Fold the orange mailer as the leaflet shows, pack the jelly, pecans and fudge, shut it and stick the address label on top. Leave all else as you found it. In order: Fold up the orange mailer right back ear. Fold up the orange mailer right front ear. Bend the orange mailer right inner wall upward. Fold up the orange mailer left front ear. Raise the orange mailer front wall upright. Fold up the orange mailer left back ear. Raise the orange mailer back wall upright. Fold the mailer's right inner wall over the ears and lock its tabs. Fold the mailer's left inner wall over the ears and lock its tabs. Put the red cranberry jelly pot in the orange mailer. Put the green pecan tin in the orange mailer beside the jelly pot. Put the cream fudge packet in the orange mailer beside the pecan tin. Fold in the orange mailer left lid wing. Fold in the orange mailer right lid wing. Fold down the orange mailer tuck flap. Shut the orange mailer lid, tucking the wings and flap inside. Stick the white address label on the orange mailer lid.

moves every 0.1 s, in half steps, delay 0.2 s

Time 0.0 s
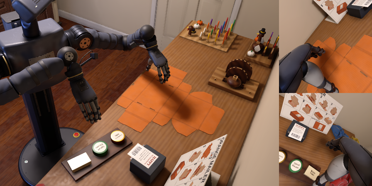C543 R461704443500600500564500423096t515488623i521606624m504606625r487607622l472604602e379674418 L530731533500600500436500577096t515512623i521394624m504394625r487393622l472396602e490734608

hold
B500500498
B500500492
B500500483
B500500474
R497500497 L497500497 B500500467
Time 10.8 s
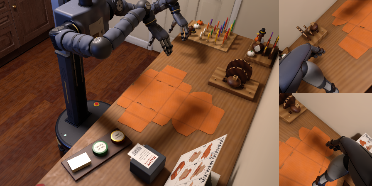C543 R534704556500600500587500451096t515488623i521606624m504606625r487607622l472604602e466674504 L567736640493599491433502574096t515512623i521394624m504394625r487393622l472396602e515739709

L480496399495538497500e544492450
L476494403496538498500e544486450
L474492407497536497500e543480451
L474490413498534494500e541476452
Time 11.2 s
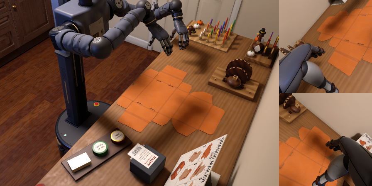C543 R534704556500600500587500451096t515488623i521606624m504606625r487607622l472604602e466673504 L564737618491599490456505590096t515512623i521394624m504394625r487393622l472396602e525738698

L472490419501532492500e538472455
L471492428502530493500e535468458
L473492439504528492500e530466461
L475494448504524492500e526466465
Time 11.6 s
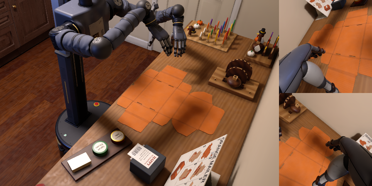C543 R534704556500600500587500451096t515488623i521606624m504606625r487607622l472604602e466674504 L558735598492599492482506598096t515512623i521394624m504394625r487393622l472396602e535732687

L480494457505520493500e521468472
L482496466503516495500e516472476
L487498475503512495500e513476481
L490498482503510495500e510482487
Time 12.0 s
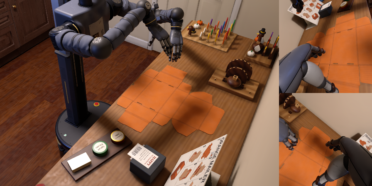C543 R534704556500600500587500451096t515488623i521606624m504606625r487607622l472604602e466674504 L553734586497600498501503600096t515512623i521394624m504394625r487393622l472396602e541725679

L493498488e505488491
L498500494500502500500e502494496
hold
hold
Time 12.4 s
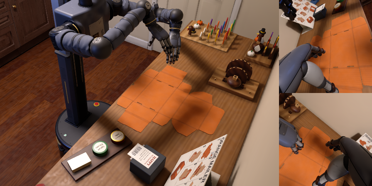C543 R534704556500600500587500451096t515488623i521606624m504606625r487607622l472604602e466673504 L551733582500600500508500600096t515512623i521394624m504394625r487393622l472396602e543720675

hold
hold
R498502504503500500500
R496506508507500502500
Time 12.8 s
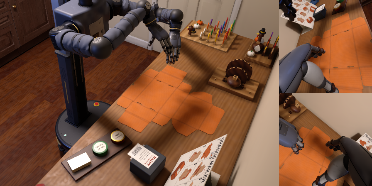C543 R534704556500600500587500451096t515488623i521606624m504606625r487607622l472604602e466674504 L551733582500600500509500600096t515512623i521394624m504394625r487393622l472396602e543720675

R494512515514500504500
R492516522521500506500e498510494
R490520529528500508500e499516493
R487520537533502511500e501522492
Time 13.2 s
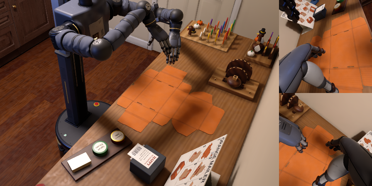C543 R533706559498600508587506451096t515488623i521606624m504606625r487607622l472604602e467675503 L551733582500600500509500600096t515512623i521394624m504394625r487393622l472396602e543720675

R482520544540502513500e499526490
R480518548544504515500e498530488
R477514553549506519500e498534488
R474506559556510523500e497538487
